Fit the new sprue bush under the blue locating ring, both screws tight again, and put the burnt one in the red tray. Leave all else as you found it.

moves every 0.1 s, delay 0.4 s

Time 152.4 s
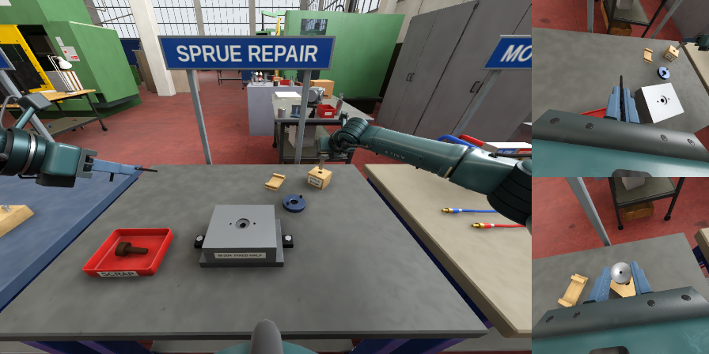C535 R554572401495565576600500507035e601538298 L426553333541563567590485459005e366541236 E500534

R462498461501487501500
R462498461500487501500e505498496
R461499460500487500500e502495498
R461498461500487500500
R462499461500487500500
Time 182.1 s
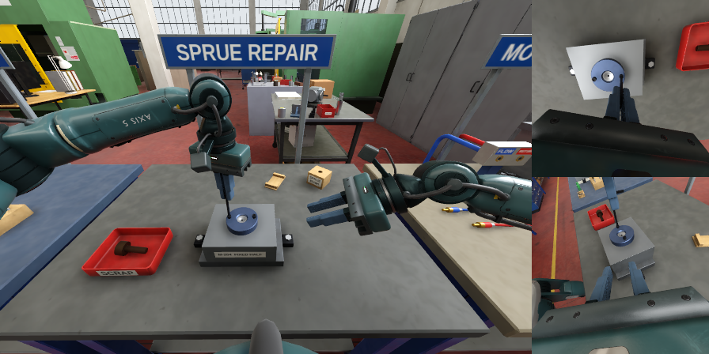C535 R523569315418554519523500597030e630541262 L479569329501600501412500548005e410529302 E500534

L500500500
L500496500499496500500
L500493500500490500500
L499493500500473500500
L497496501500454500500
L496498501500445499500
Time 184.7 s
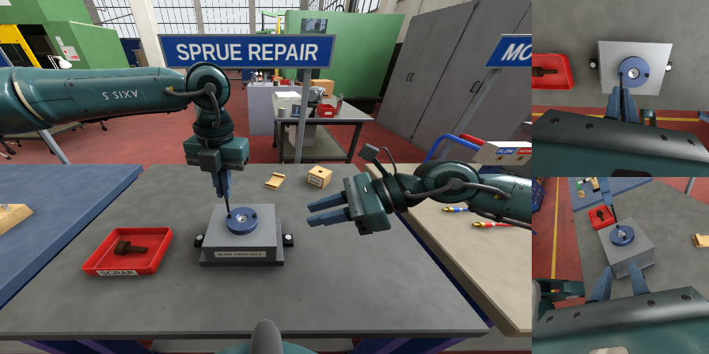C535 R523568315418554519523500597030e630541262 L478565325500600498600501502005e410511296 E500534

L502500503500442500500
L501499503500442500500
L500500503500446500500
L500500503500465500500
L500500501500485500500
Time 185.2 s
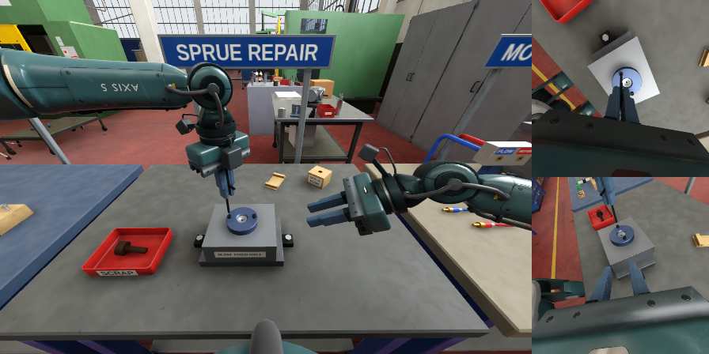C535 R523569315418554519523500597030e630541262 L479565326501600499558500581005e411506294 E500534

hold
L500500500500499500500
hold
hold
L500505499500502500500
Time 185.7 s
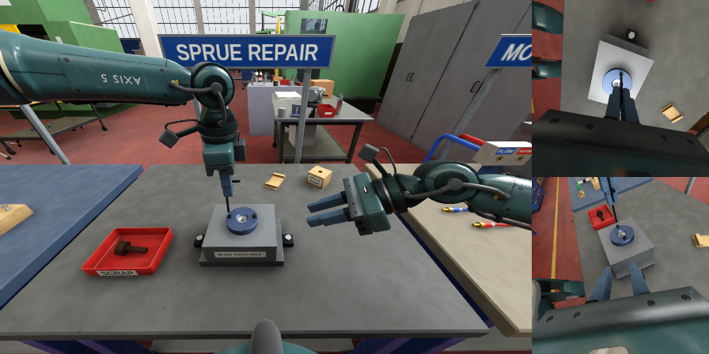C535 R523569315418554519523500597030e630541262 L480565328501600500488500599005e413502292 E500534

L500510499500504500500
L500511500
L500508500500503500500
L500505499500513500500
L500503498500527499500
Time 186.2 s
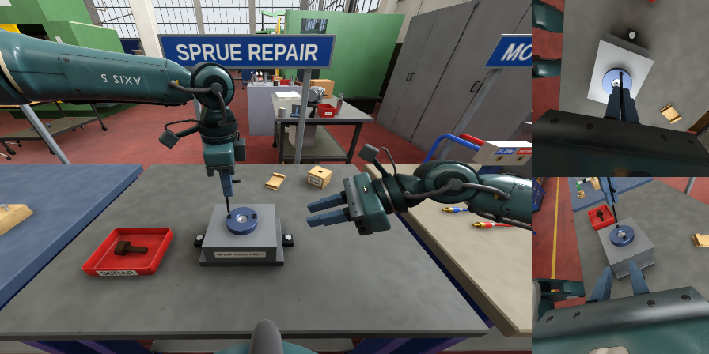C535 R523569315418554519523500597030e630541262 L480566327501600500489500599005e413503293 E500534

L499503498500541499500
L499501497500551500500e496509503
L499501497500555501500
L498501498500556501500
L497501499499556500500
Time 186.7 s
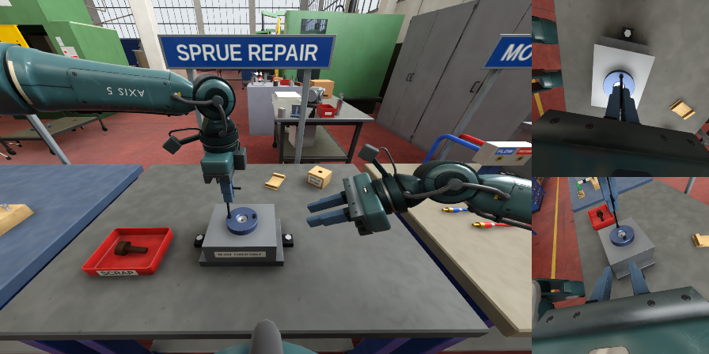C535 R523569315418554519523500597030e630541262 L480569327502600500517500599005e412506294 E500534

L497501499499556500500
L497501500500556500500
L497501500500556500500e496508502
L497501501500556500500
L497501502500556500500
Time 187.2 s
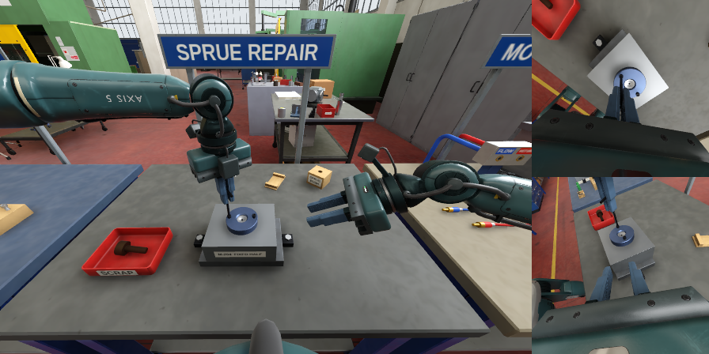C535 R523568315418554519523500597030e630541262 L479569326500600498591500541005e410511296 E500534

L498501502500556500500
L498501503500555500500
L499501503500555500500
L499501503500556500500e499507502
L500501503500556499500
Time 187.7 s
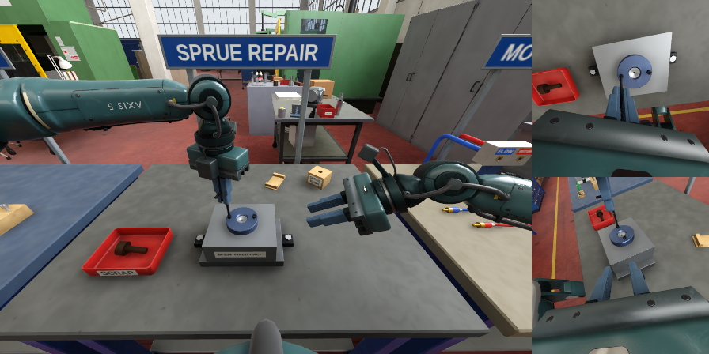C535 R523569315418554519523500597030e630541262 L477569326499600499583500444005e408517298 E500534

L501501503500556499500
L501501503500556500500
L502501503499556500500
L503501503499556500500e502506503
L503501502500556500500
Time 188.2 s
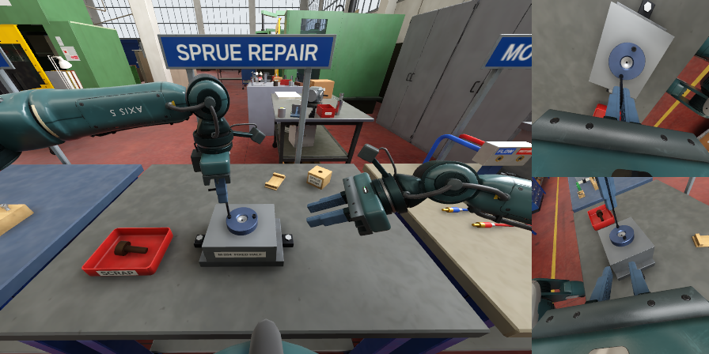C535 R523569315418554519523500597030e630541262 L476569327498600501498501400005e408521299 E500534

L503501501500556500500
L504501501500556500500
L504501500499556500500
L504501500499556500500
L503501499499556500500e503504502
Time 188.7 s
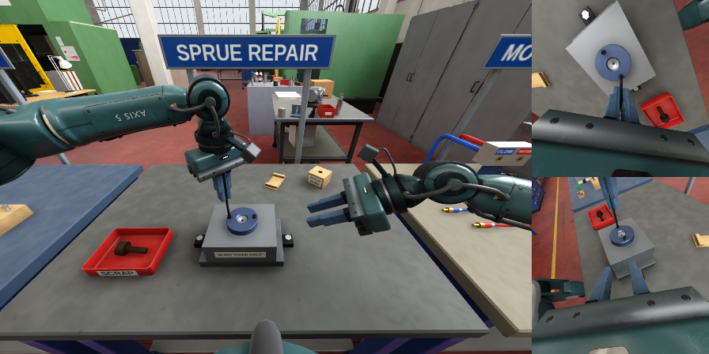C535 R523569315418554519523500597030e630541262 L477569329499600502415500448005e408525300 E500534

L503501499500553500500
L502501499500534500500
hold
hold
L500501500500500500500
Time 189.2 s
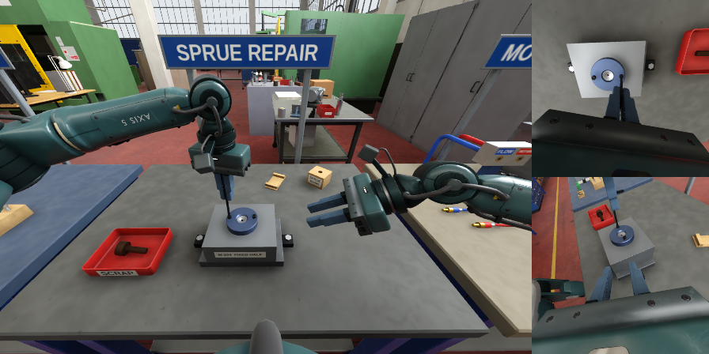C535 R523569315418554519523500597030e630541262 L479569329501600501410500544005e409528301 E500534

L500500500
L500497500500497500500
L500493500500490500500
L498493500500472500500
L497495501500454500500
L496498501500444500500
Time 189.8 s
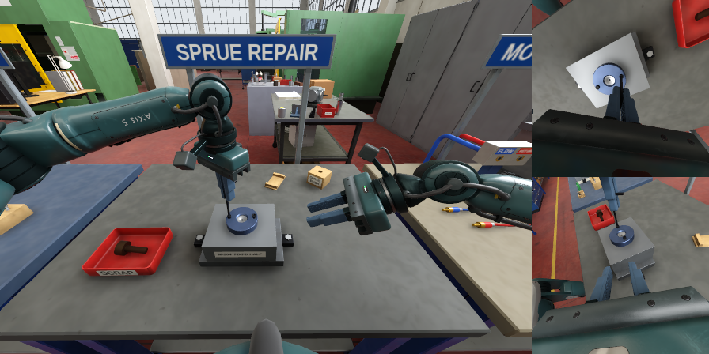C535 R523568315418554519523500597030e630541262 L479569328501600501420500561005e410528301 E500534

L497498500500443499500e499490497
L497498499500442499500
L497498499500443499500
L497499498500442500500
L497498498500442500500e499489496
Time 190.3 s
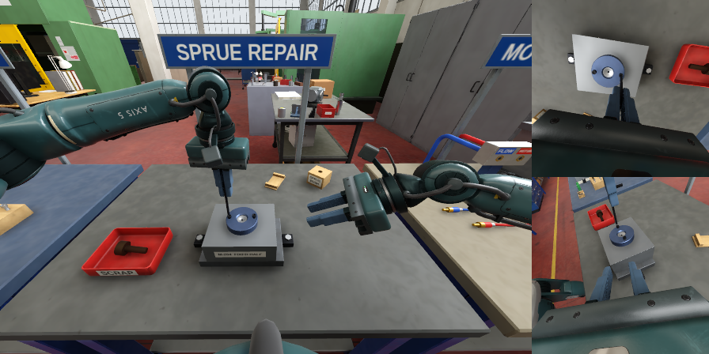C535 R523568315418554519523500597030e630541262 L478566329500600501401500488005e409525300 E500534

L498497497500443500500
L499498497500443500500
L500499496500443500500
L500499497501442500500
L501499497501443500500e500487495
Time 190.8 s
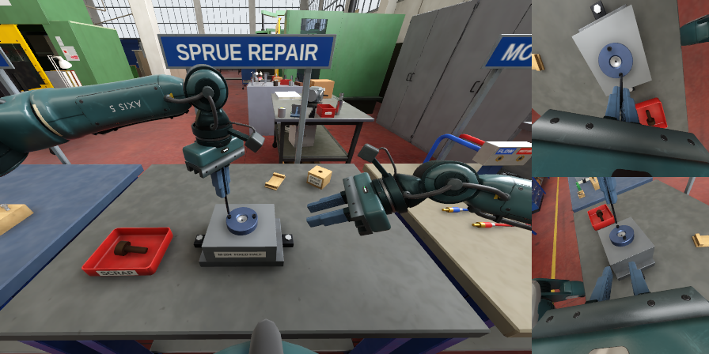C535 R523569315418554519523500597030e630541262 L476565328499600501460500408005e408520299 E500534

L502500497500443499500
L503500497500443499500
L503500498500442500500
L503500498500442500500
L503500499500442500500e503488496
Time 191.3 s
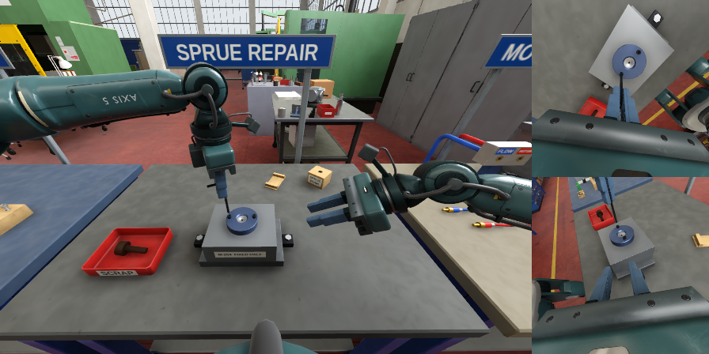C535 R523569315418554519523500597030e630541262 L477565326499600499558500418005e408515297 E500534

L503500500500442500500
L504500501500443500500
L504500501500443500500
L503500502500443500500e505486494
L502499503501442499500
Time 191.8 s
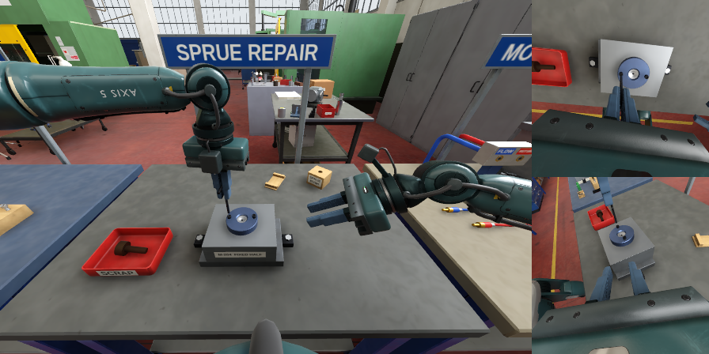C535 R523569315418554519523500597030e630541262 L478565325500600498600500509005e410510295 E500534

L502500503501442500500
L501500503500443500500
L501500503500446500500
L500499502500464499500
L500500501500485500500
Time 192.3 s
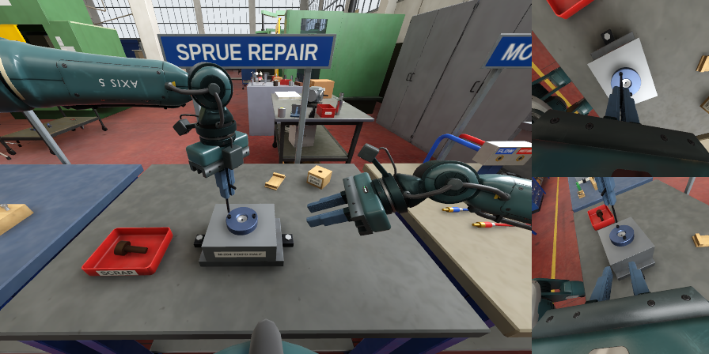C535 R523568315418554519523500597030e630541262 L480565326501600499543500590005e412503292 E500534

L500500500500496500500
hold
hold
hold
L500505500500503500500
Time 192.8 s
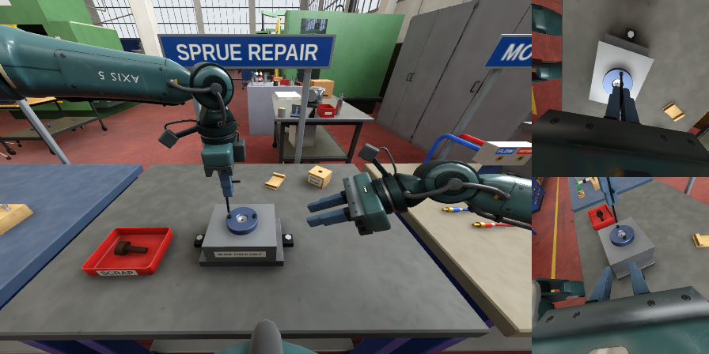C535 R523568315418554519523500597030e630541262 L480565327501600500491500600005e414500291 E500534

L500510500500505500500
L499511500
L499508500500503500500
L500505499500513500500
L500503499500527500500
L499503498499541500500
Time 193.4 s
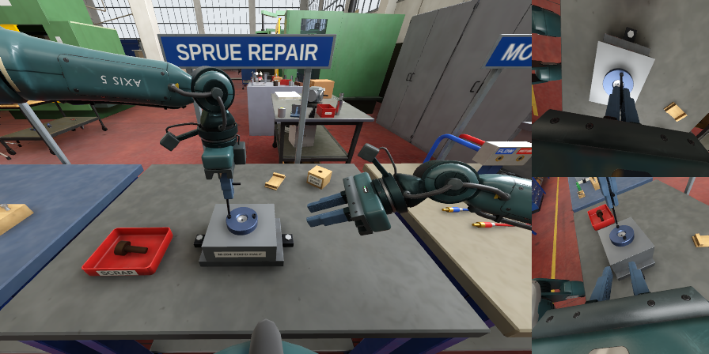C535 R523568315418554519523500597030e630541262 L480567327502600500495500600005e414501292 E500534

L499501498499550500500e496510504
L498501498500554500500
L498501498500556500500
L497501498500556500500
L497501499500556500500
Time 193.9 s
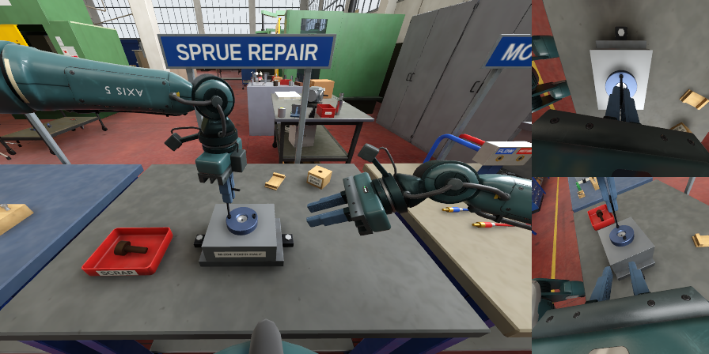C535 R523568315418554519523500597030e630541262 L479569327501600499539500592005e412505294 E500534

L497501500500555500500
L497501501500555500500e497508503
L497501501500556500500
L498501502500556500500
L498501502500556500500
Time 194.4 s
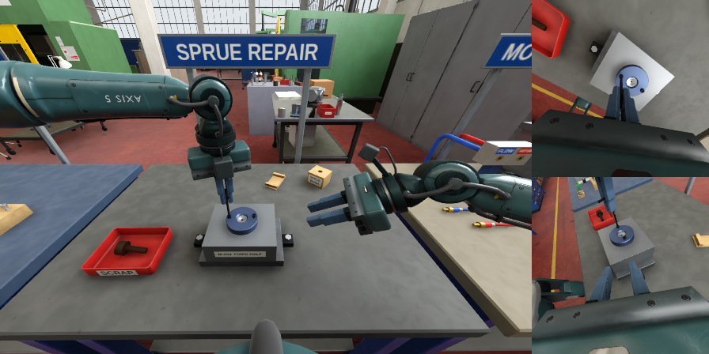C535 R523568315418554519523500597030e630541262 L478569326500600498598500518005e410511296 E500534

L498501503500555500500
L499501503500555499500
L499501503500555499500e498506501
L500501503500556500500
L501501503500556500500
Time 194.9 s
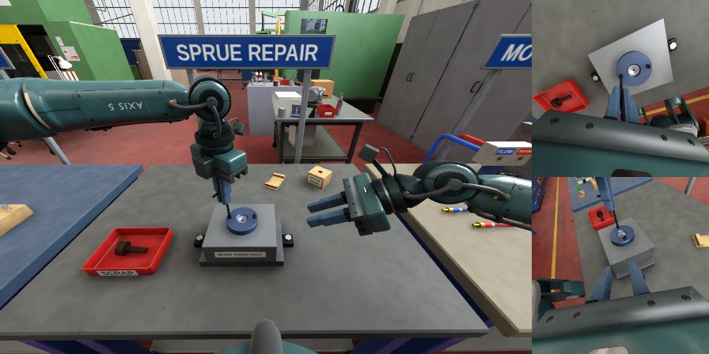C535 R523569315418554519523500597030e630541262 L477569326498600499568500427005e409517298 E500534

L501501503500556500500
L502501503500555499500
L502501502500555500500
L503501502499555500500
L503501502499556500500e503505503
